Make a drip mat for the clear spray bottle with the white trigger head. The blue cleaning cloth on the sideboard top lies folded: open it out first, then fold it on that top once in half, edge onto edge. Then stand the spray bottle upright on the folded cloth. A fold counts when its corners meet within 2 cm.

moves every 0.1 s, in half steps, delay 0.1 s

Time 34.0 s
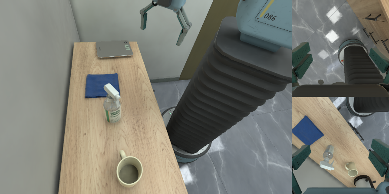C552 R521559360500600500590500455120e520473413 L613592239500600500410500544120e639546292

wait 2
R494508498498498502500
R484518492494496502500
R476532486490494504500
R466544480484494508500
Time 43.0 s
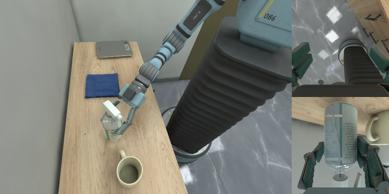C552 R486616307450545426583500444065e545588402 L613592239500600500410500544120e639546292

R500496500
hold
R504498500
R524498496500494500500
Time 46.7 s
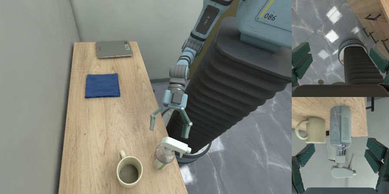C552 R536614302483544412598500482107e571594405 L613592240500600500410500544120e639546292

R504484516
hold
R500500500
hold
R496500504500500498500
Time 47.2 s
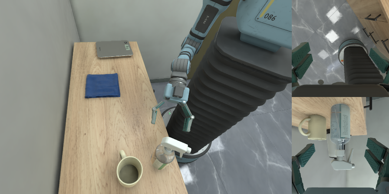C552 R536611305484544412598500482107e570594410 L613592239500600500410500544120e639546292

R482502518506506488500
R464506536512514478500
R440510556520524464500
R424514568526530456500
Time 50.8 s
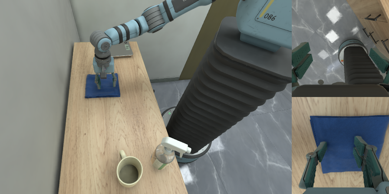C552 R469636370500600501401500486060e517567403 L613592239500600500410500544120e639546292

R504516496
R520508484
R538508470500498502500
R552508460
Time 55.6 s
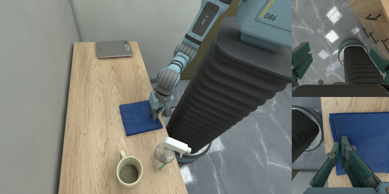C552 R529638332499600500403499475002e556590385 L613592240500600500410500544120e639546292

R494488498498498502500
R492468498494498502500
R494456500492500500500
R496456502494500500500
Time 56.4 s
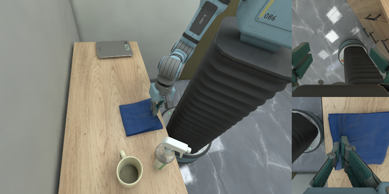C552 R528629332498600494403497474001e553590387 L613592240500600500410500544120e639546292

R496518500504500500500
R492534500506500500500
R492540500506500500500
R496534502506500500513
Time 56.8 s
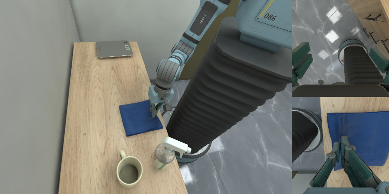C552 R527632332498600497403498474001e554589386 L613592239500600500410500544120e639546292

R504520502
R510506502500500500523
R514498504
R514496506
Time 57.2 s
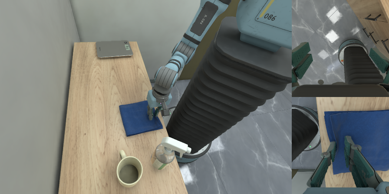C552 R527637332499600499403499474024e555590385 L613592239500600500410500544120e639546292

R510498504
hold
hold
hold
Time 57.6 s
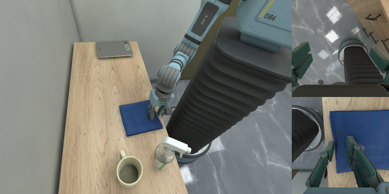C552 R529636333499600499403498474027e556590386 L613592239500600500410500544120e639546292

R498502500
R496506502502502500500
R496508502
R498508500500500500494
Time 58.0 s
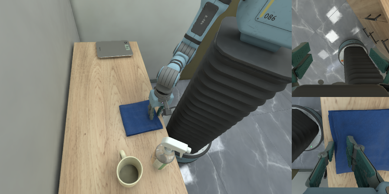C552 R529637333499600500403499475027e556590386 L613592239500600500410500544120e639546292

R496506500
R494504500500500500490
R492502498500500500492
R492502498500500500492
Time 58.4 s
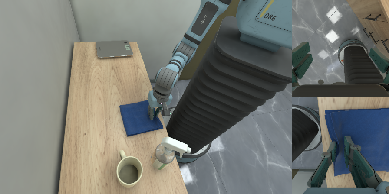C552 R528638333499600500403499475014e555590386 L613592239500600500410500544120e639546292

R492504498
R494504498500500500495
R492502498
R492502498
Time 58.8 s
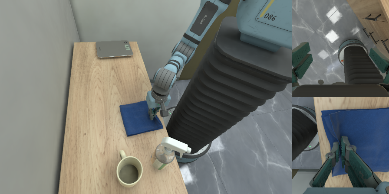C552 R526638333499600500403499475003e554589385 L613592239500600500410500544120e639546292

hold
R498500500
R496482500
R494464500498500500500
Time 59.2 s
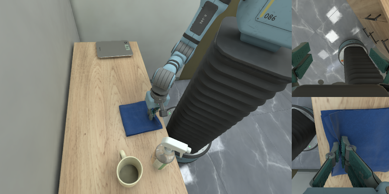C552 R525638332499600500403499475003e553589385 L613592239500600500410500544120e639546292

R494452498496500500500
R494456500496500500500
R498470500
hold
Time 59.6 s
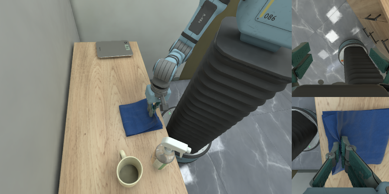C552 R524629332498600497403497475003e551588386 L613592239500600500410500544120e639546292

R500498500
hold
hold
R482484496496500500500
R460468490492500502500
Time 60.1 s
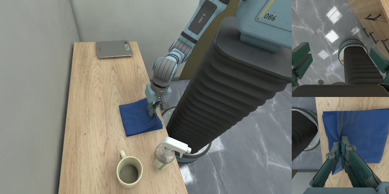C552 R524629332498600497403498475003e550588386 L613592239500600500410500544120e639546292

R438450484490500502500
R426442480492500504500
R416434476492498504500
R414438476494498506500
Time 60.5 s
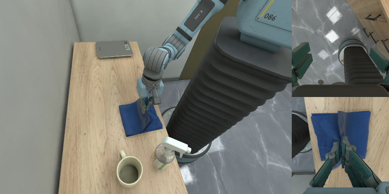C552 R513620329497600492403495475003e540583384 L613592240500600500410500544120e639546292

R408450474494500508500
R406468474496500510500
R402494472496500512500
R402520472494500514500
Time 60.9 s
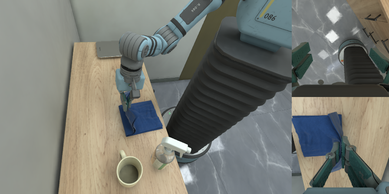C552 R497610325495599489404492475003e528573378 L613592239500600500410500544120e639546292

R410546474492500516500
R418560478492500518500
R430568482490500522500
R440568484488500522500
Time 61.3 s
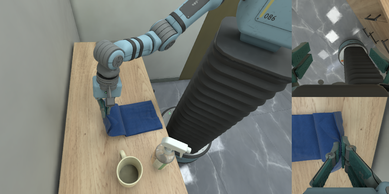C552 R478616319489598486404486474003e524564371 L613592239500600500410500544120e639546292

R456564488488500524500
R464558490486500524500
R470556492484500526500
R474548492484500526517
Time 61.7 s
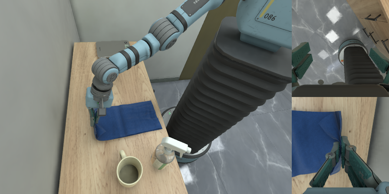C552 R466631316474594478408469477003e524562368 L613592239500600500410500544120e639546292

R482528494490500518500
R488506496496500508521
R488490496498500504500
R488480496498500506508
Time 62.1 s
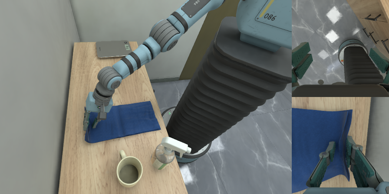C552 R461636315464589471412458480026e525563367 L613592239500600500410500544120e639546292

R492466498
R502460502498500504500
R504472502
R504490502
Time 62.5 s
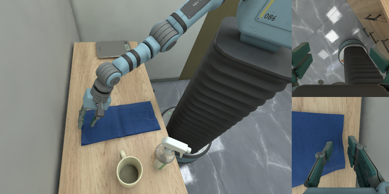C552 R460630315461587470413455480034e525566371 L613592239500600500410500544120e639546292

R502500500
hold
R502500500500496500500
R510498500508482504500
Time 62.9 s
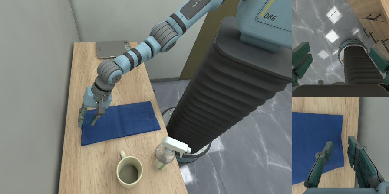C552 R460629315461587470413454480034e526567373 L613592239500600500410500544120e639546292

R518494502516468508500
R522494502520462510500
R522496502520460510500
R520498500520460510500
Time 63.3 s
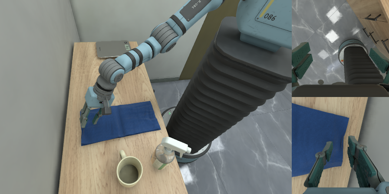C552 R463628315462588471421453461034e527569374 L613592239500600500410500544120e639546292

R520498500520462508500
R520498500520462508500
R518498502518462508500
R518498502518462508500
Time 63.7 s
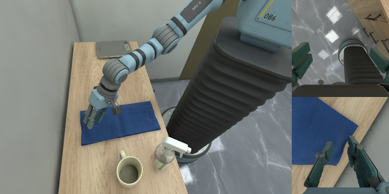C552 R467628315464589473439456435034e528571375 L613592239500600500410500544120e639546292

R520498502518462508500
R522498500518462506500
R520498500516462506500
R520498500516462506500
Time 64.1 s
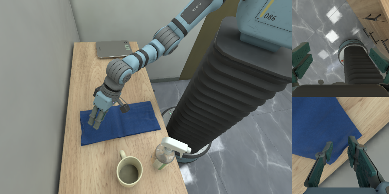C552 R471627315466591475462463416034e530573375 L613592239500600500410500544120e639546292

R520498502516462506500
R520498502516462506500
R520500502516462506500
R520500500516462506500
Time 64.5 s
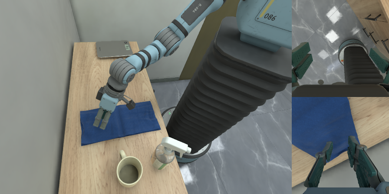C552 R475627315469592476485470406034e531574376 L613592239500600500410500544120e639546292

R522498500516460506500
R528498500520448506500
R534500502526434508500
R538500502528426510500
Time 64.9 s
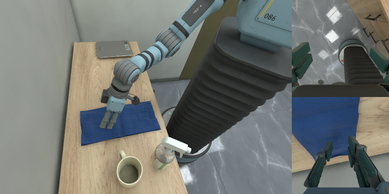C552 R480627316471593478520484403034e533575376 L613592239500600500410500544120e639546292

R540500502528422510500
R540500502528422508500
R540500502526422506500
R540502502526422504500
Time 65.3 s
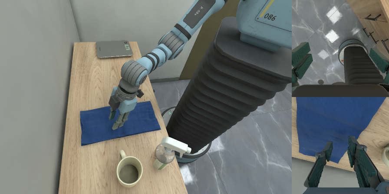C552 R488627316475595483567504426034e536577375 L613592239500600500410500544120e639546292

R540502502524422504500
R540502502522420504500
R538502502520422502500
R540504502522420502500
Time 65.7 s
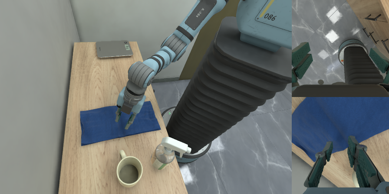C552 R496627316480597487595516475034e539579375 L613592239500600500410500544120e639546292

R540504500520422500500
R540504500518422500500
R538504502518422500500
R538504502516422498500
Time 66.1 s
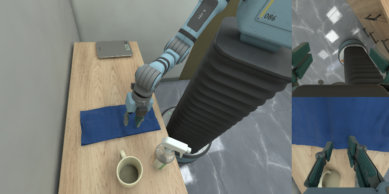C552 R504628317486599491593516532034e543580373 L613592239500600500410500544120e639546292

R540506502516420496500
R540506502514422496500
R540506502514420496500
R540506502512420496500
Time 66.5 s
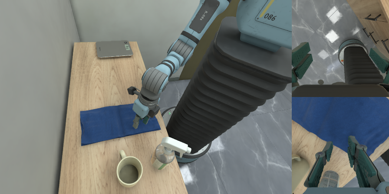C552 R512629317491600496562509578034e546581371 L613592239500600500410500544120e639546292

R540508502512420494500
R538510502510422494500
R538510502510422492500
R532508502508434492500
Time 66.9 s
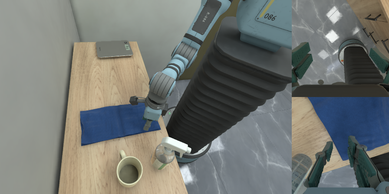C552 R520630317496600500510500600034e551582370 L613592239500600500410500544120e639546292

R524506500506452494500
R514504500502474496500
R506502500500490498500
hold
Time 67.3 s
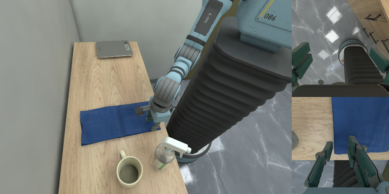C552 R525632317499600504474496596034e553583368 L613592239500600500410500544120e639546292

hold
R500516502496504500497
R500532502494504500500
R500534502494504500500
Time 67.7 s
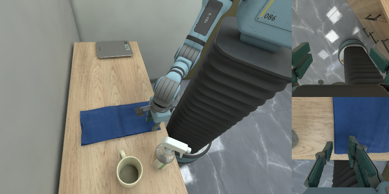C552 R525633318500600503474497596033e553583369 L613592239500600500410500544120e639546292

R500526504496502500493
R498514506
R498504508500500500492
R498504510500500500500
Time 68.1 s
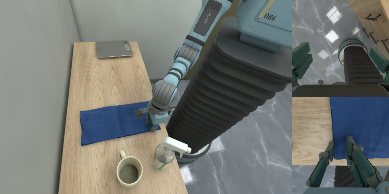C552 R525638318500600500475500597024e554584371 L613592239500600500410500544120e639546292

R496504510500500500492
R496504510
R498504510
R498504512500500500495
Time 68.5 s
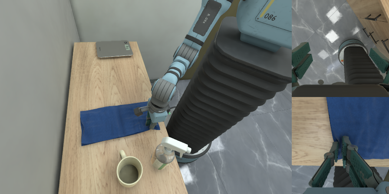C552 R525639320500600500475500597007e553585373 L613592239500600500410500544120e639546292

R498504510
R498504506
R498500504
R498484506
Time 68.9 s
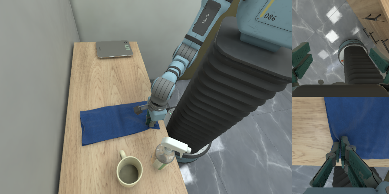C552 R524639321500600499475501597002e553586374 L613592239500600500410500544120e639546292

R498464506
R498452508
R500456506
R500472504
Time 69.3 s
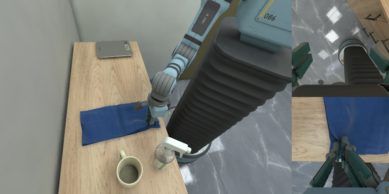C552 R524633323499600499475501597002e552586375 L613592239500600500410500544120e639546292

hold
R500498500
hold
R500496504
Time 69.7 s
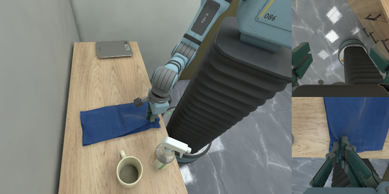C552 R524629323500600500475500597002e551585375 L613592239500600500410500544120e639546292

R496486520492500498500
R490474540486500498500
R482462562482500496500
R478452578484500496500
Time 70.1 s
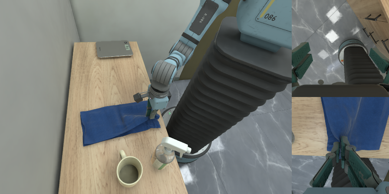C552 R523626327500600495475505597002e549587381 L613592239500600500410500544120e639546292

R476444586490498496500
R476446586
R476458590
R476474592506500498500
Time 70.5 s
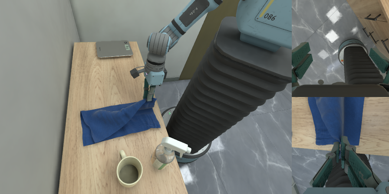C552 R519617341501599486475514596002e534582404 L613592240500600500410500544120e639546292

R476496598508500498500
R474518596508498498500
R476540588506498498500
R478554582506500500500
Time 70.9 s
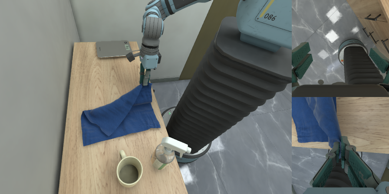C552 R513614362501599490475510596002e520563427 L613592239500600500410500544120e639546292

R482558570
R484558560504500502500
R488554546504500502500
R490552540504500502500
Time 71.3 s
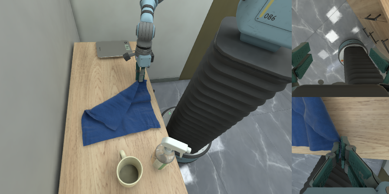C552 R509626377501600492474508596002e518550437 L613592239500600500410500544120e639546292

R492544534504500502500
R494538528504500500514
R496522518
R496506510502500502506
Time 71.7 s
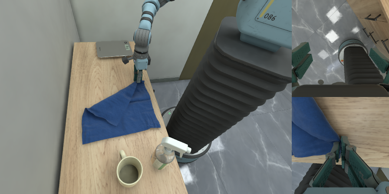C552 R508636384501600495474505597006e522555440 L613592240500600500410500544120e639546292

R498488506
R498480506
R496490516502500500500
R494506524504500500500
